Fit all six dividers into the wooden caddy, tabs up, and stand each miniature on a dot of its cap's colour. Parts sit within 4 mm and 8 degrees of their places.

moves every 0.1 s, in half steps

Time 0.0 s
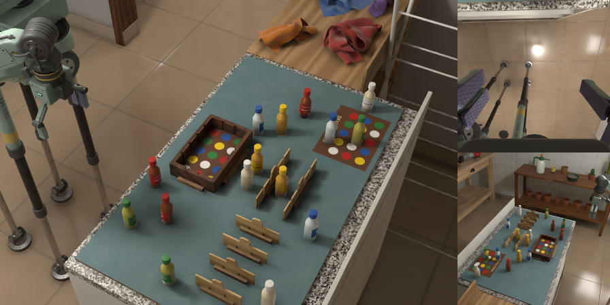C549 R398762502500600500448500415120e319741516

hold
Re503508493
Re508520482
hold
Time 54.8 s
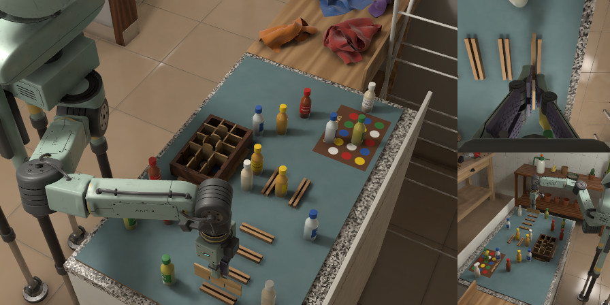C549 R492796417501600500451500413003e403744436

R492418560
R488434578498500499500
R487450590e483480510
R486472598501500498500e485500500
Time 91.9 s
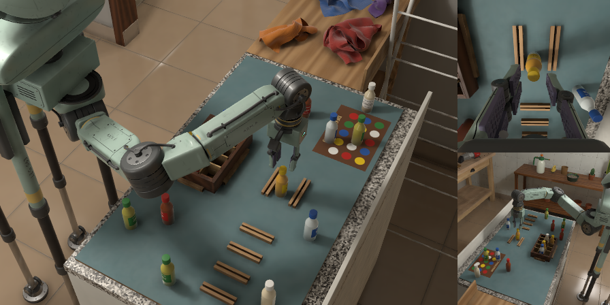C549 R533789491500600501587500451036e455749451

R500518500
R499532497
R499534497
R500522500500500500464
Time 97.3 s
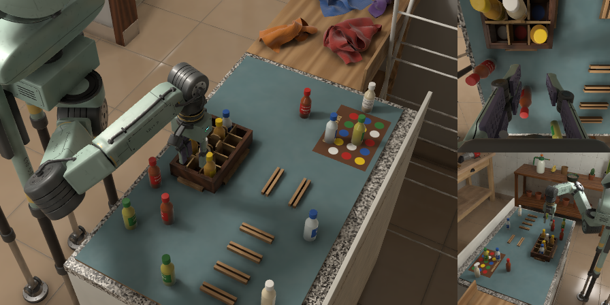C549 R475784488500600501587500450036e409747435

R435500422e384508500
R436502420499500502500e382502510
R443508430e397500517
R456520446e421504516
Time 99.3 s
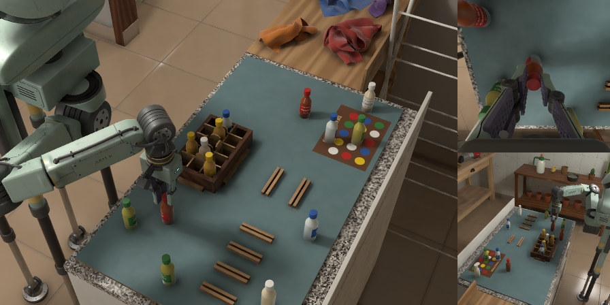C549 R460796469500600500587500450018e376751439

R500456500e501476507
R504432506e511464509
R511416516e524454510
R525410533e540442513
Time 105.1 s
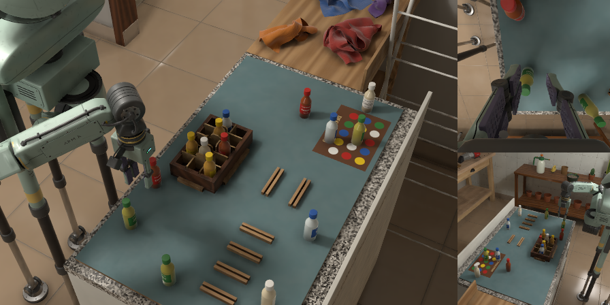C549 R445784474500600501587500450036e362748446

R443520450e417508551
R462528466e443504541
R481526483e468494528
R494516493e487490514
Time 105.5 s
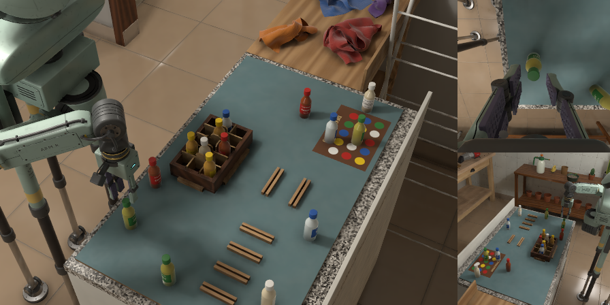C549 R436788466500600501587500451036e349749455

Re498494506
R500502500
hold
hold
R500518500
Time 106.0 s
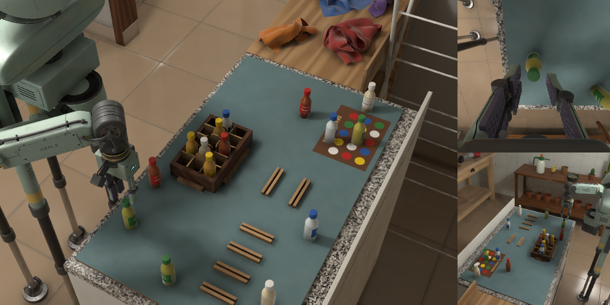C549 R436789466500600500587500451036e348749456

R499532497
R501532498
R500522500500500500464
R499512502
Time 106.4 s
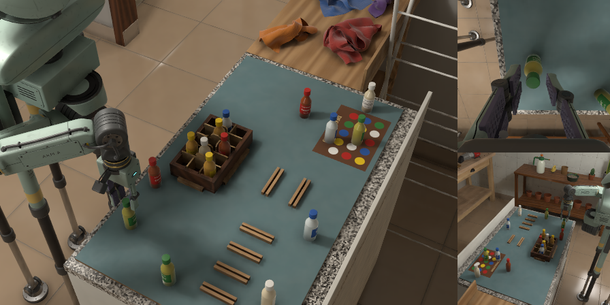C549 R436795466500600500587500451035e348752455

R500506500e497498503
hold
hold
hold
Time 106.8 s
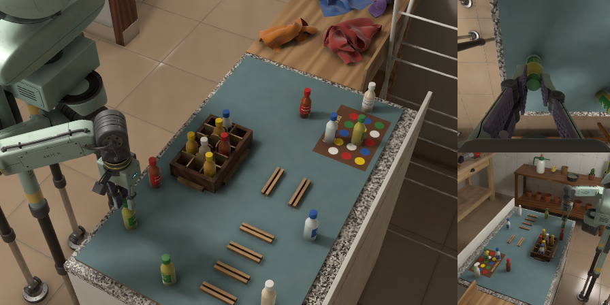C549 R436796466500600500587500451018e348752455

R500480500
R500458500
R504436506e511466505
R510418513e517450507
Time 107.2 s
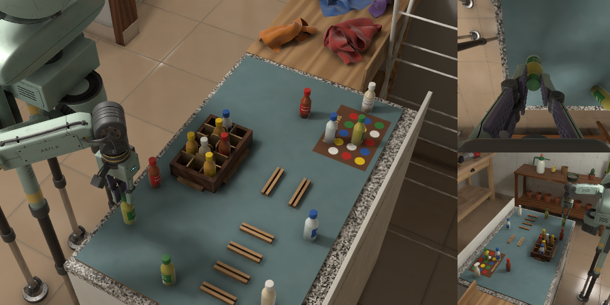C549 R436788466500600500587500451018e349748456

R517410527e528440506
R528412542e549450488
R538422558e576472461
R545434567e600486445
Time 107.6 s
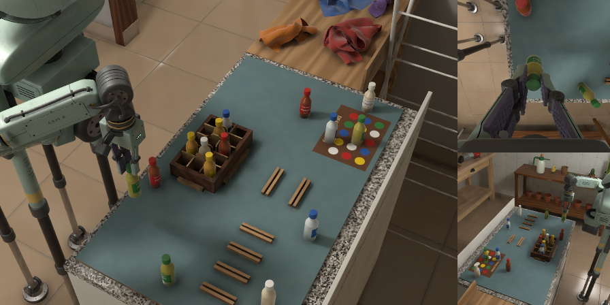C549 R442770475500600500587500451018e359738453

R550452576e615488445
R554466582e627488452
R556482587e623476472
R558492588e616470489
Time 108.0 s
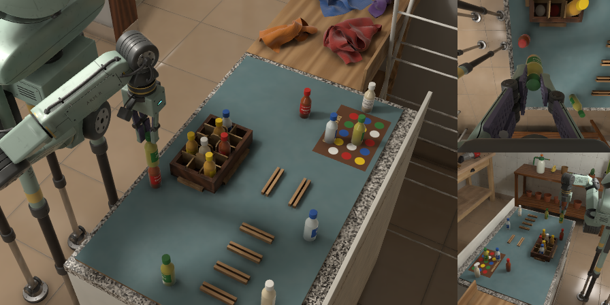C549 R453762492499600500587500451018e385734444

R558498588e614470499
R558500588e625480503
R560502589e641494506
R560502589e650506515
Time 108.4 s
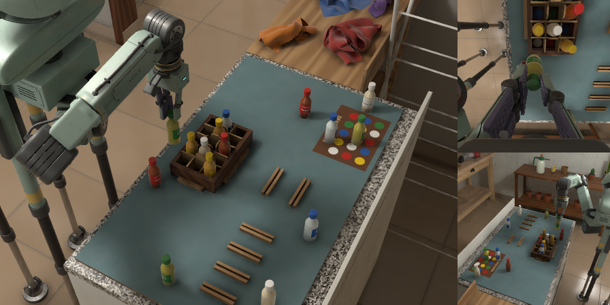C549 R465761510499600500587501451018e412729444

R559502591e649508529
R557502590e637508541
R554502582e612502548
R549504573e595504547
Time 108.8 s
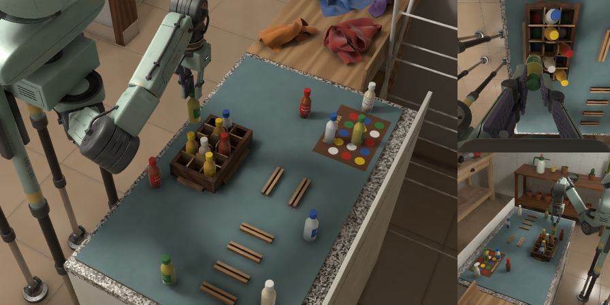C549 R476762527499600500587501451018e440730452

R536510553e574516536
R524516534e548518521
R513514514
R505510504
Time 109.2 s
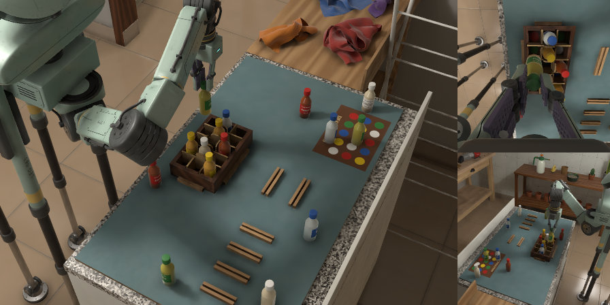C549 R484764537500600500587501451018e452732458

hold
hold
R502500501
hold
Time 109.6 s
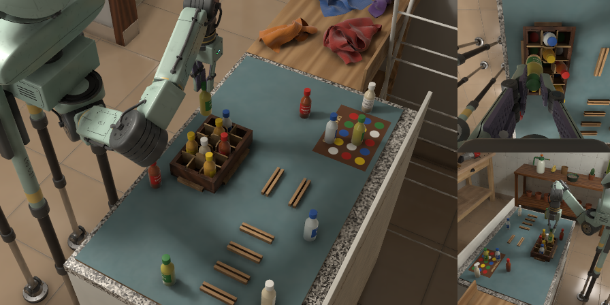C549 R484765537500600500587501451018e452732457

R500502500
R498518499
R500536500
R500554500
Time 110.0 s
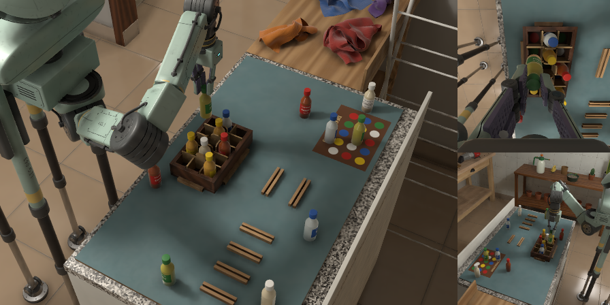C549 R484768537500600500587500451018e452734456

R500564500
R500564500e501522487
R500556500
R500554500
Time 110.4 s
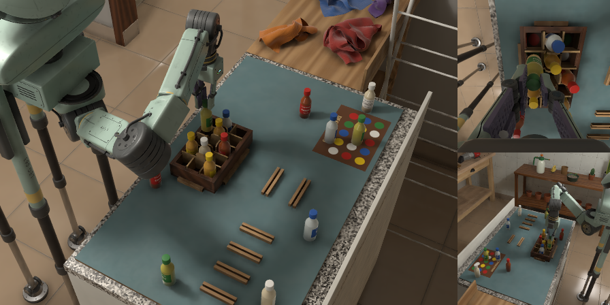C549 R484781537500600500587500451018e453739454

R500552500
R500546500
R501536498
R500524500
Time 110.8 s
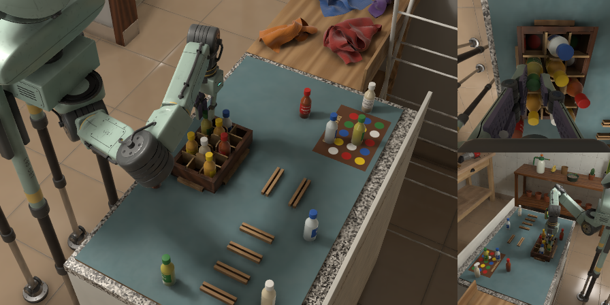C549 R484792537500600500587500451018e454743453

R500514500
hold
hold
hold
R500500500500500500510
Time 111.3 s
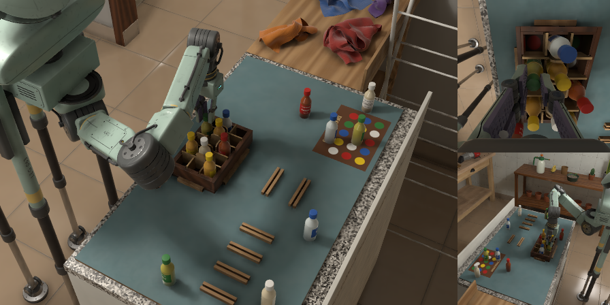C549 R484794537500600500587501451018e455744452

R500500500500500500509e496492500
hold
hold
R500490500
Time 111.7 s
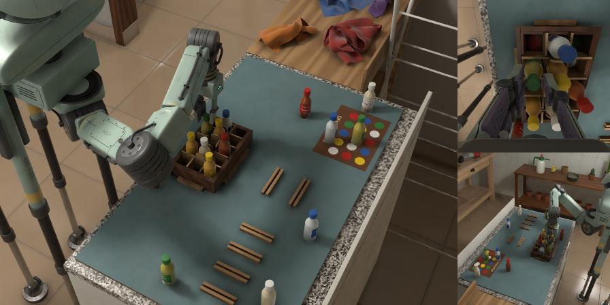C549 R484794537500600500587500451027e454743452

R500472500
R506458502
R518454508
R544466519500500500509
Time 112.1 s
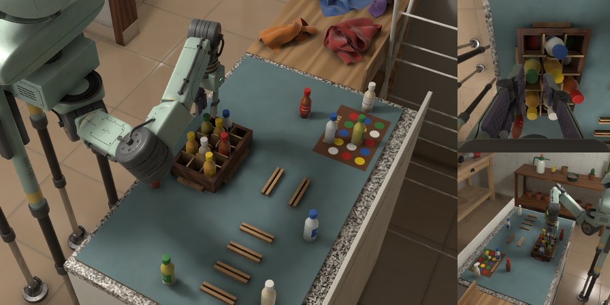C549 R485786538500600501587501451027e455741454

R572482529
R591494537e550490552
R601500539e553492560
R598500540e553498560
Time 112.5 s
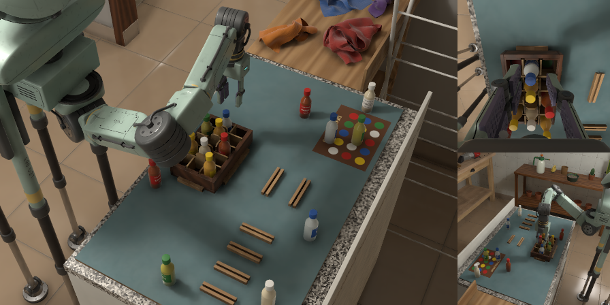C549 R503784545499600500587501450036e465739465

R600500541e554504562
R600502541e550506565
R599502538e547508568
R601502539e546510574
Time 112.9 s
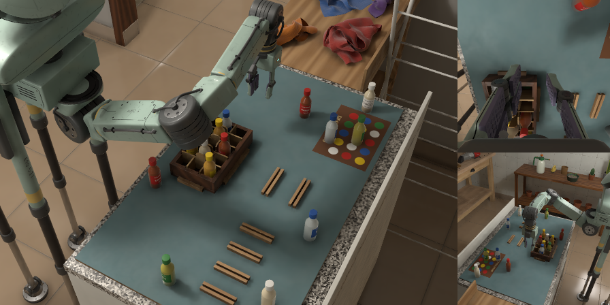C549 R524783553499600500587501450036e476740479

R602502542e544510580
R602502542
R603500540
R590508534
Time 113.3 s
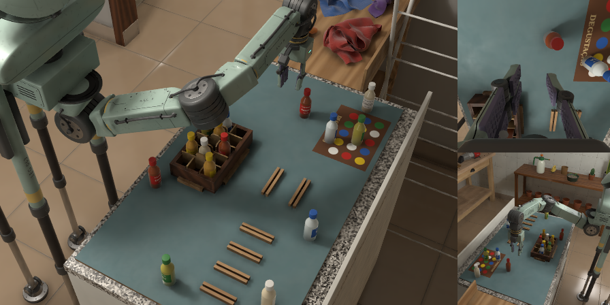C549 R546783561499600501587502451036e486743497

R571522528
R547530518
R523528508
R509520504
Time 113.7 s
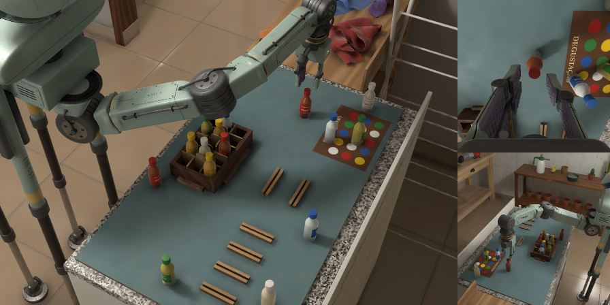C549 R556789565499600501587501451036e490748508

hold
hold
hold
R499516497e499500493
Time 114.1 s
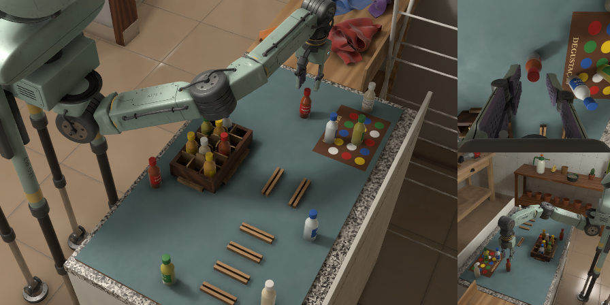C549 R556789565500600500587500450036e490748507

R497532497
R499532497
R500522500500500500464
R500514500
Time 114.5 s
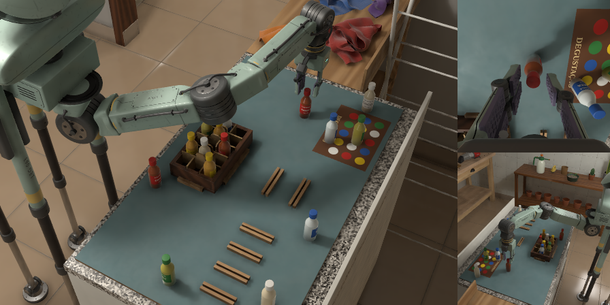C549 R556795565500600500587500451036e490750505

hold
hold
R500500500
hold
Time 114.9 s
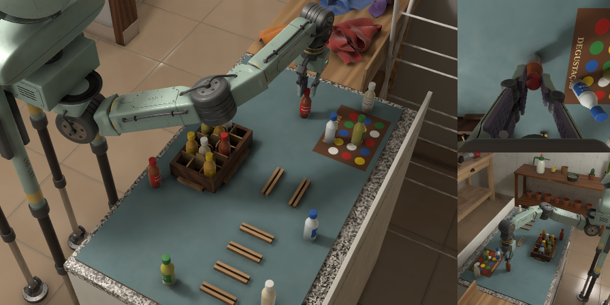C549 R556796565500600500587500451018e490750505

hold
hold
hold
R500480500
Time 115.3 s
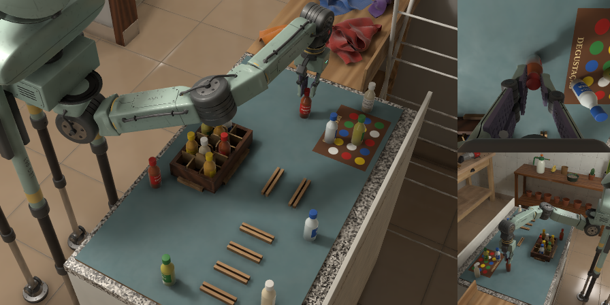C549 R556796565500600500587500451018e490750505

R498456499
R492426499e487462510
R480410496e483452508
R463402491e478450491
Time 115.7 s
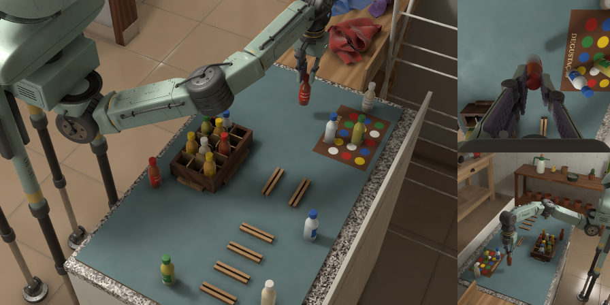C549 R553780564500600500587500450018e488744507

R444408483e473452471
R427422477e469454452
R413436474e464460441
R403456472e460468431
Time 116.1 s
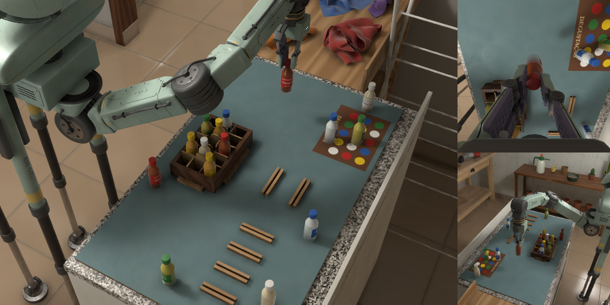C549 R537764559501600500587499451018e481734497

R396472468e456476425
R394486468e456482425
R392496469e455488426
R388500467e465506430
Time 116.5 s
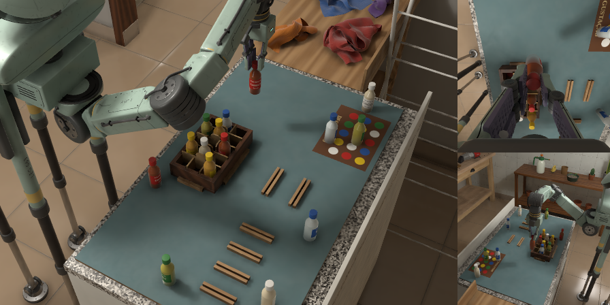C549 R514761553501600500587499451018e471729481

R392502467e475524437
R394502468
R405504472
R426510479
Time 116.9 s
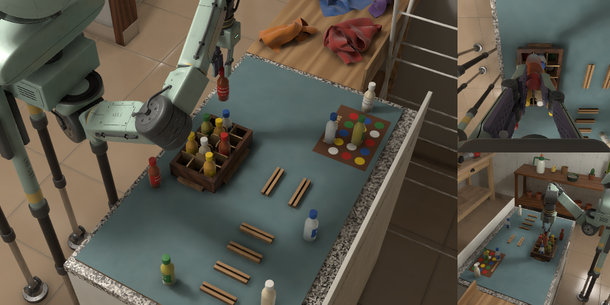C549 R493762547501600500587499451018e464732469

R454514487
R477516492
R491512496
hold
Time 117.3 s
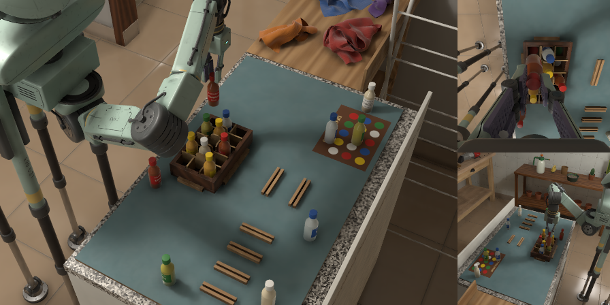C549 R489765546500600500587500451018e462734465

hold
hold
R500518500
R500540500
R501556498e502520486
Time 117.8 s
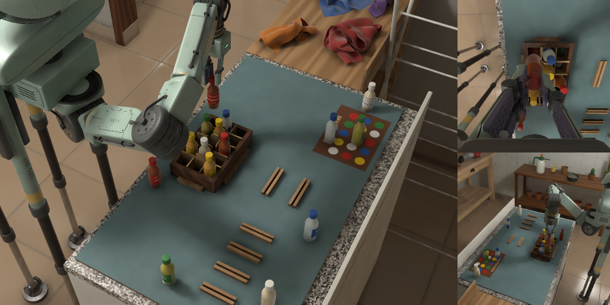C549 R489769546500600500587500451018e462736464

R501564498
R498562499
R498558499
R500554500
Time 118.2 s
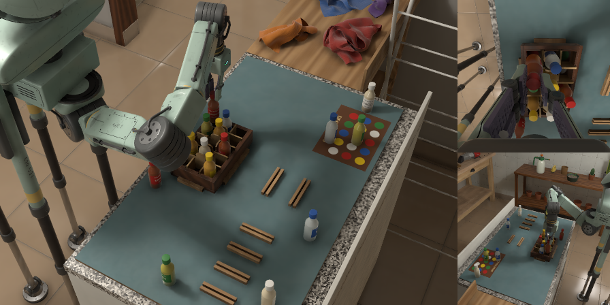C549 R489781546500600500587500451018e463742461

R500552500
R500546500e501514494
R500536500
R500522500
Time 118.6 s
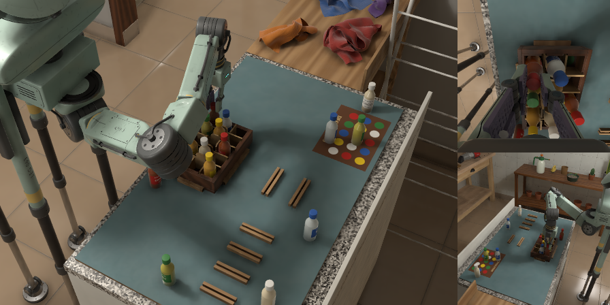C549 R489792546500600500587500450018e464745460

R500514500
hold
hold
R500500500500500500510
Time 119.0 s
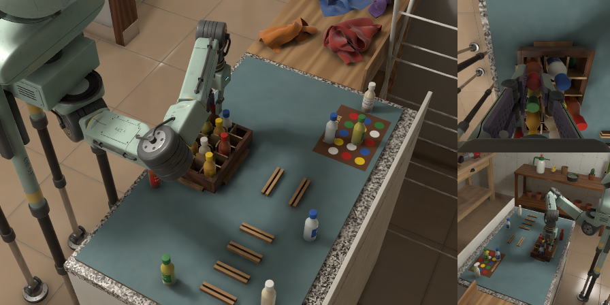C549 R489794546500600500587500451018e464746459

R500500500500500500509
hold
hold
R500496500
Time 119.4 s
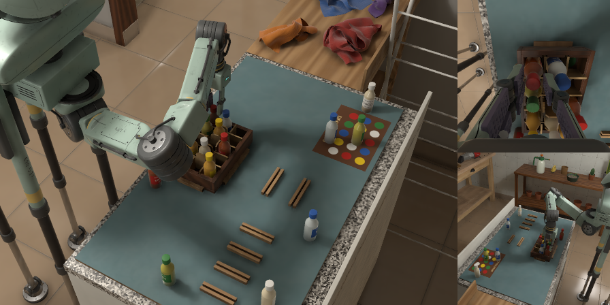C549 R489794546500600500587500451027e464746459

R500480500
R501462498
R511454485
R522460468500500500509
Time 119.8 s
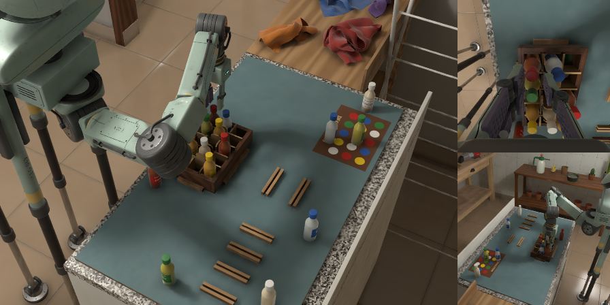C549 R489787544500600500587500451027e463744459

R540476441e474506474
R556490420e469518465
R563498409e472528464
R564500408e465506470
